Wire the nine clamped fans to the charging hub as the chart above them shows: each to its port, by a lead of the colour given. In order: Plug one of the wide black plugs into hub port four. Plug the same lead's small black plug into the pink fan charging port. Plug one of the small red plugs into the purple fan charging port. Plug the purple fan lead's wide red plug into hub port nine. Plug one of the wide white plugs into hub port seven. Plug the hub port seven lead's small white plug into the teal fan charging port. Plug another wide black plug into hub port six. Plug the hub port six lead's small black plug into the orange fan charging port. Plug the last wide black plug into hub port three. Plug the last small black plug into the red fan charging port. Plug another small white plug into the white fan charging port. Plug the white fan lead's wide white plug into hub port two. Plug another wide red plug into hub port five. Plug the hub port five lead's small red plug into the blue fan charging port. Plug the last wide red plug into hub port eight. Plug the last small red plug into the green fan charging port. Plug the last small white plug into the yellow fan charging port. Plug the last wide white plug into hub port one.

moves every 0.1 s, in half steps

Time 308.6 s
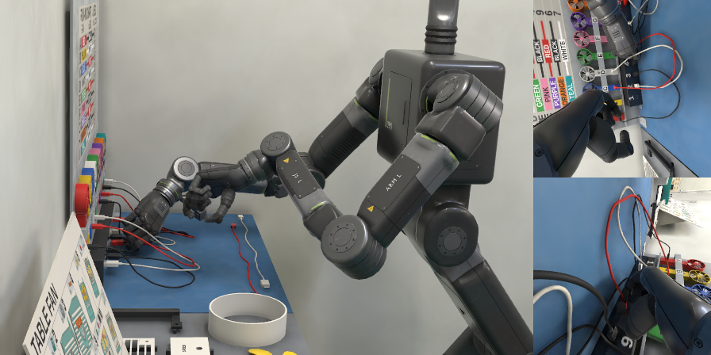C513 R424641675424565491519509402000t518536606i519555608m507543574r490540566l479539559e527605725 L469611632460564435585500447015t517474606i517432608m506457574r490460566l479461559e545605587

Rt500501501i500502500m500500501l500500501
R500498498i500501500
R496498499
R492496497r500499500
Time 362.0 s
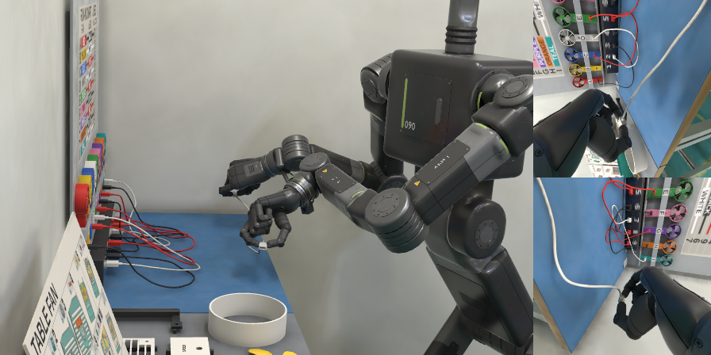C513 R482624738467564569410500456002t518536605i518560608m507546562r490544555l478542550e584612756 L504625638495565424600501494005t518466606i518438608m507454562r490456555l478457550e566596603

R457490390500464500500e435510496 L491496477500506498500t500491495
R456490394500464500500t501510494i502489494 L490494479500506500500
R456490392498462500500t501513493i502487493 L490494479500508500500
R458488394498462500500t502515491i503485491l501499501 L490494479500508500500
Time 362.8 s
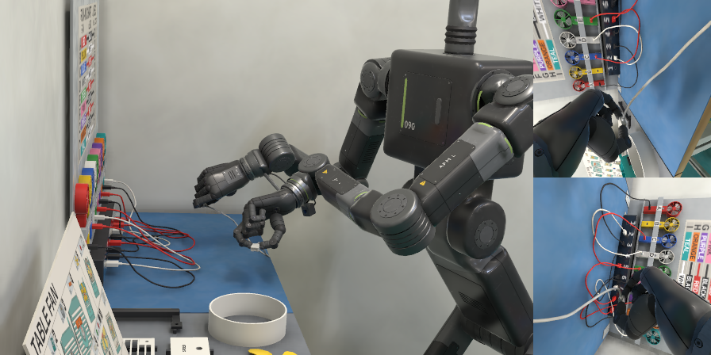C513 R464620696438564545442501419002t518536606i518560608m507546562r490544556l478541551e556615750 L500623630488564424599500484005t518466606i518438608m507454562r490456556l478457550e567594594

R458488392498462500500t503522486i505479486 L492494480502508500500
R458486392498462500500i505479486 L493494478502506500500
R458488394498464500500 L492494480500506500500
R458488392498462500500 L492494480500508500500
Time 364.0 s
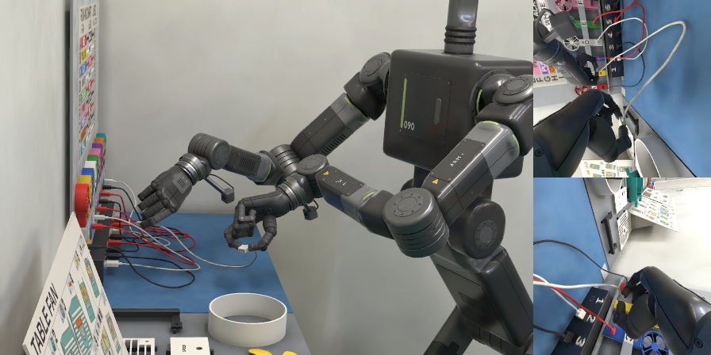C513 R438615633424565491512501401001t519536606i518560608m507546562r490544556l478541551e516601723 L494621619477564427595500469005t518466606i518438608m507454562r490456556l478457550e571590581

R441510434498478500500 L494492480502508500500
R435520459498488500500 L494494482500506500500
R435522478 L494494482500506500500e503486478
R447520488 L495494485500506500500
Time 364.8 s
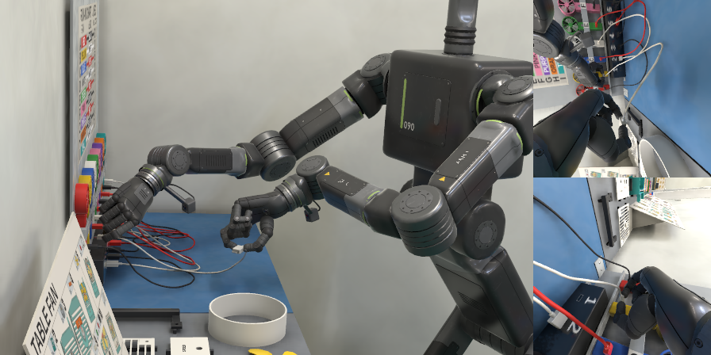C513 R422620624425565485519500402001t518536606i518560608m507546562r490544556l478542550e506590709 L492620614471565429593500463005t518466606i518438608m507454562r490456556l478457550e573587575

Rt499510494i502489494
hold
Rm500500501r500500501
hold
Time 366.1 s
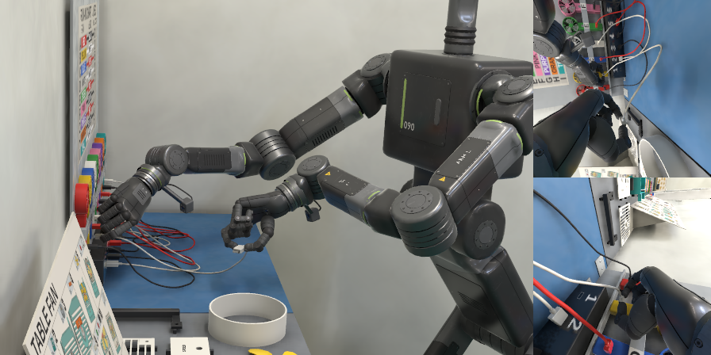C513 R420620625425565485520501402002t516536606i518560608m507546562r490544556l478542550e505589708 L492619615472565429593500463005t518466606i518438608m507454562r490456556l478457550e573587575

R494496501
hold
R498498500
R499498496t503512494i503487493l500499501
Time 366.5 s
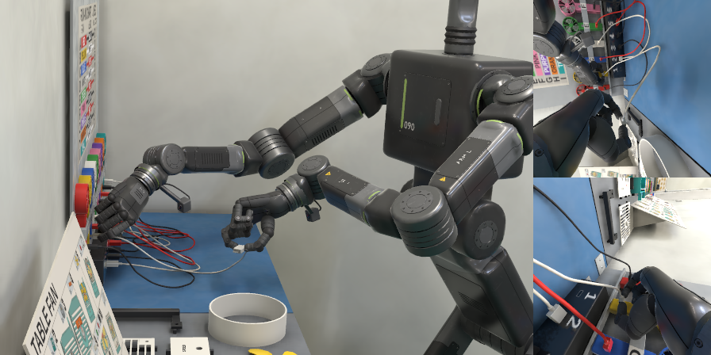C513 R419620625425565485520501402002t516536605i518560608m507546562r490544556l478542550e505589708 L492619615471565429593500463005t518466606i518438608m507454562r490456556l478457550e573587575

R497498497t503514492i503485491
R498498502t503517490i503483489
R498498500t502519489i501482488
R497498497t503521487i502480486
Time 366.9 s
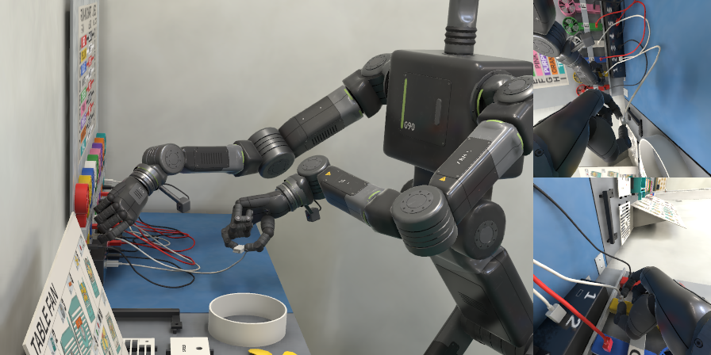C513 R419620625425565485520501402001t517536605i519560608m507546562r490544556l478541551e505588707 L492619615472565429593500463005t518466606i518438608m507454562r490456556l478457550e573587575

R494498501492498500500t504522486i504479486
R492498507486494499500
R491500504488498499500i504479485
R490502500496504499500
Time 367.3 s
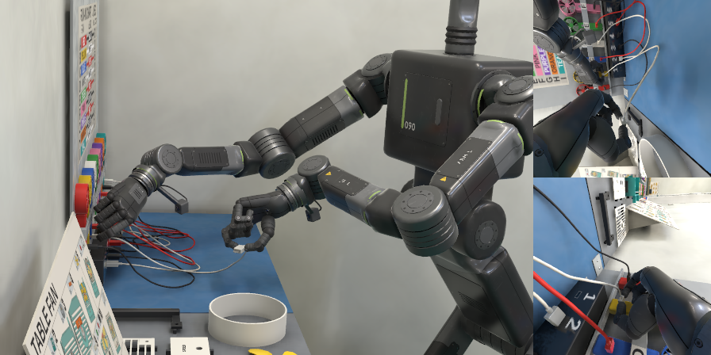C513 R419620625426564480523495403002t518536606i518560608m507546562r490544556l478541551e505589708 L492619614471565429593500463005t518466606i518438608m507454562r490456556l478457550e573587575

R491496494506510501500
R492490492514510503500
R490494500518504504500
R489500506518496504500
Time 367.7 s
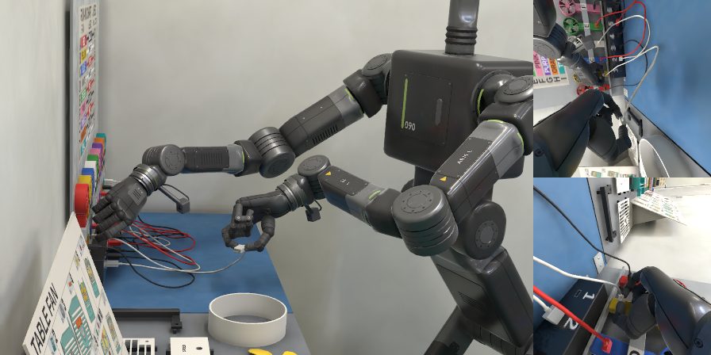C513 R418620624425564487518501402002t519536606i518559608m507546562r490544556l478541551e505588706 L492619615471564429593501463005t518466606i518438608m507454562r490456556l478457550e573587575

R487498503512492503500
R488490499502492500500
R487496501490498498500
R487502505484504498500
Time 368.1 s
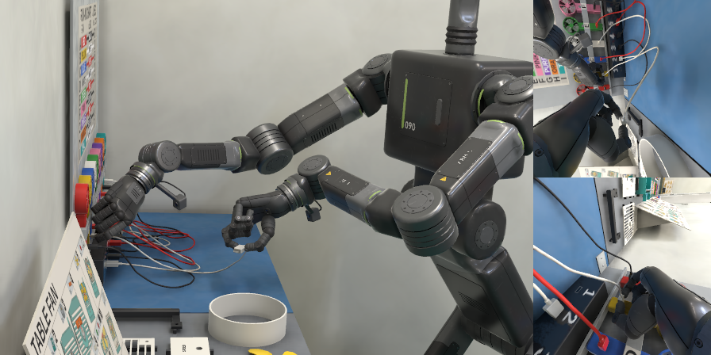C513 R418620624425565486523506403002t520536606i518559608m507546562r490544556l478541551e504586705 L492619615471565429593501463005t518466606i518438608m507454562r490456556l478457550e573587575

R489502506
R489498502498504500500
R491496502
R494496501502502500500
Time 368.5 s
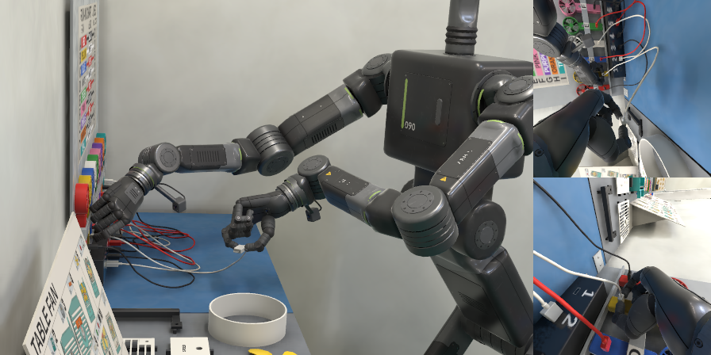C513 R417620624425565484520500402002t520536606i518559607m507546562r490544556l478541551e504587705 L492619614471565429593501463005t518466606i518438608m507454562r490456556l478457550e573587575

hold
hold
R493496503
R496496501t499512493i502489494
Rt500501500i500499500
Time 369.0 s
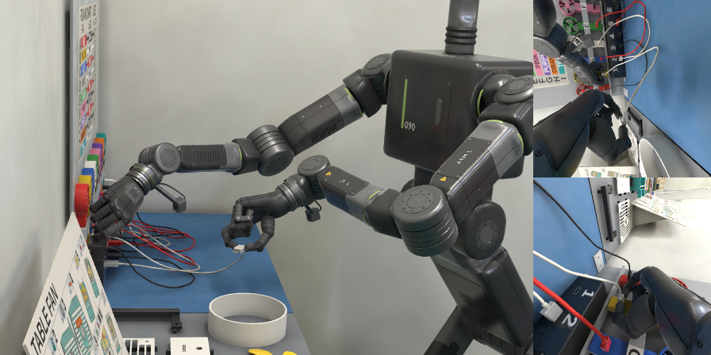C513 R417620624425564485520500402002t520536606i518559608m507546562r490543556l478541551e504587705 L492619615471565429593500463005t518466606i518438608m507454562r490456556l478457550e573587575

R498498500t500499500i500501500
R500498500t500498500i500502500
R504498501t500497500i500502500
R508502502
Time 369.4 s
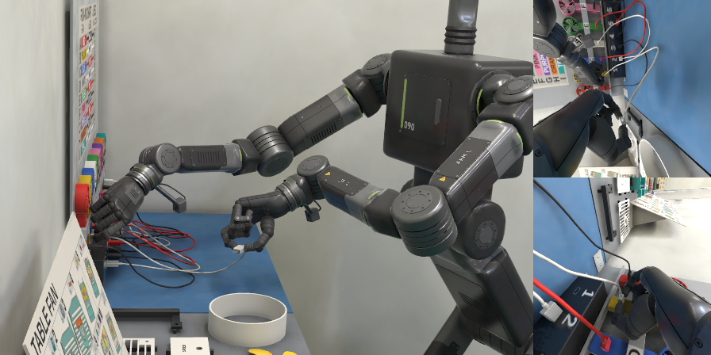C513 R417620624425564485520500402005t520534606i518561608m507546562r490543556l478541551e504587706 L492620615472565429593500463005t518466606i518438608m507454562r490456556l478457550e573587575

R514504501
R522504503
R528502504t499499500m500499505r500498503l501499504
R528500504t498499500m500499506r500499503l501499503
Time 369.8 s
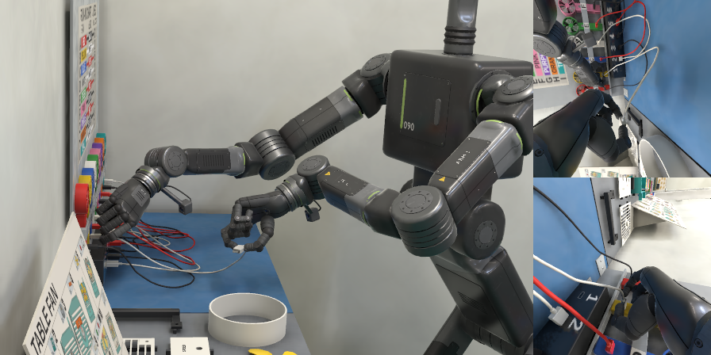C513 R421621625425564485520500402006t520532606i518562608m507545565r490542558l478541553e506589708 L492619615471565429593500463005t518466606i518438608m507454562r490456556l478457550e573587575

R520498502m500500506r500498506l501498506
R510496500i499501500m500500506r500500504
Rm500499505r500500503l500500503
Rt499500501m500499504r500500502l501500502
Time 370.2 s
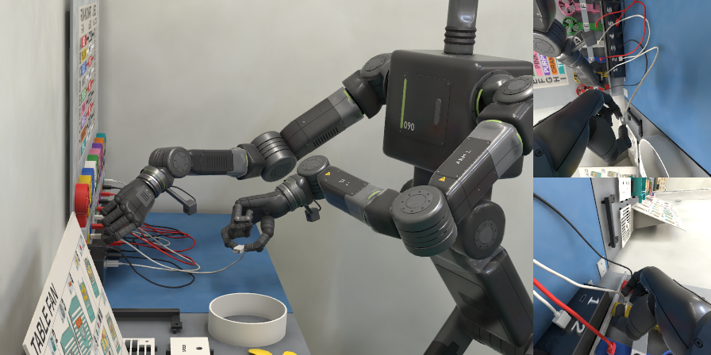C513 R423621625425564485520500402007t518532606i518563608m507544572r490542563l478539557e506591710 L492620615472565429593500463005t518466606i518438608m507454562r490456556l478457550e573587575

Rr500500502
Rt499502500i500497500r500498503l501500502
Rt500505500i501495500l500500501
Ri501495500
Ri500496500
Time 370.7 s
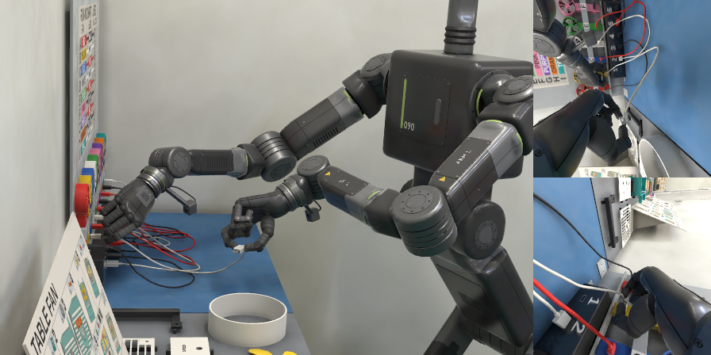C513 R423621625425564485520500402001t518536606i519559608m507544574r490540566l479539560e507591710 L492619615472565429593500463005t518466606i518438608m507454562r490456556l478457550e573587575

hold
Rt500501500
Rt500498499i500498499
Rt500502497i501494497m500500499r500501498l501500499
Rt500499500i500499500m499500501r500501500l501500500
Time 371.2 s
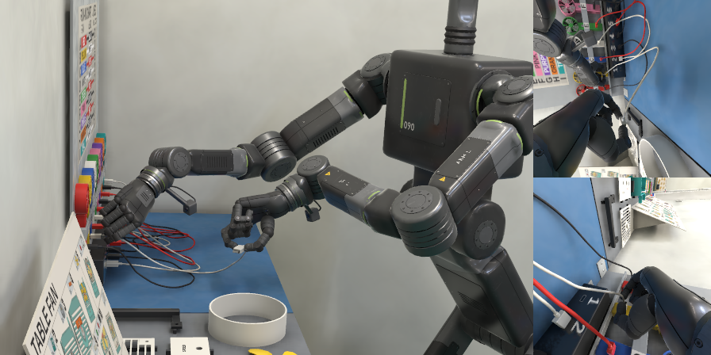C513 R423621625425564485520500402000t518536605i519555607m507544574r490540566l479539559e506591710 L492619615472565429593500463005t518466606i518438608m507454562r490456556l478457550e573587575

Rt500503499i500497499m500500499r500500499l500500499
Rt501505498i501496498m500500497r500500497l500500497
R500496500l501500497
R496496499t500502499i500498499m500500497r500500497
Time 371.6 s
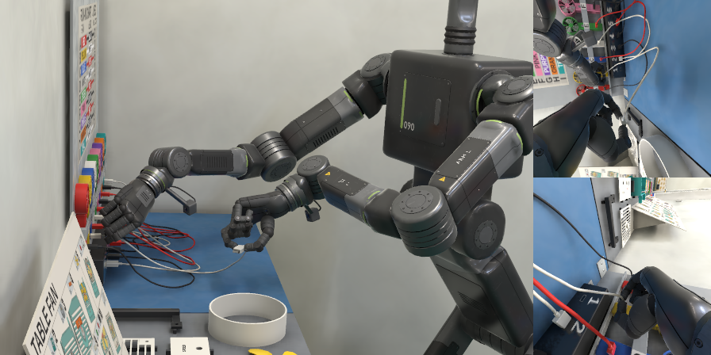C513 R422621625425564485520500402000t518539605i519553607m507544571r490540563l479539557e506591710 L492619615472565429593500463005t518466606i518438608m507454562r490456556l478457550e573587575

R492496498t499498501i499501501m500500497r500500497l501501498
R488494499m500500499r500501499l500501499
R485494501m500500501r500501501l500500501
R484494500t500500501m500500503r500500503
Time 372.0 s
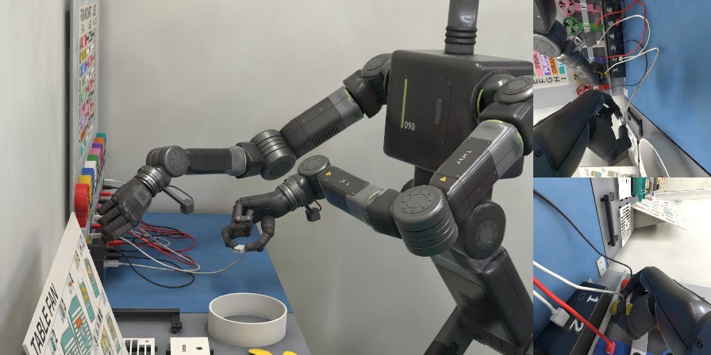C513 R421621625425565485520500402000t518537605i519554607m507544569r490541561l479540555e506590708 L492619615471564429593500463005t518466606i518438608m507454562r490456556l478457550e573587575

R484490500t499501500l500500502
R482490500t499502500i500499500m500500501
R484494500t499502500i500498500m500500498r500500499l500500499
R484498500t499504500i501496500m500500497r500500497l500500498
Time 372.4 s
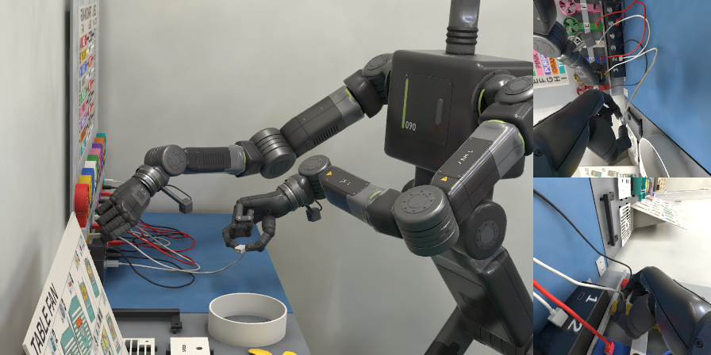C513 R421621624425565485520501402000t519538605i519554606m507543571r490540563l479540557e505589707 L493619614471564429593501463005t518466606i518438608m507454562r490456556l478457550e573587575

R485498501t499505499i501495499m500500497
R487496503m500500497r500500497l501501498
Rm500500497r500500497l501501498
Rt498504499i500496499m500500497l501501498
